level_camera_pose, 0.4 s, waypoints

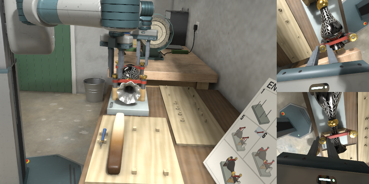R -81 296 1066, 0 100 1, 93 0 -36, 29. L 36 285 1277, 0 100 0, -98 0 22, 29. Base. Camera 1237, 2 33 94, 100 -5 0
R480574517500600501593500464029 L509571569500600500402500522029 B500500500

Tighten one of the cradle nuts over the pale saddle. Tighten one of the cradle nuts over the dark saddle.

R480574516500600500519500402000 L509571570500600501467499594001
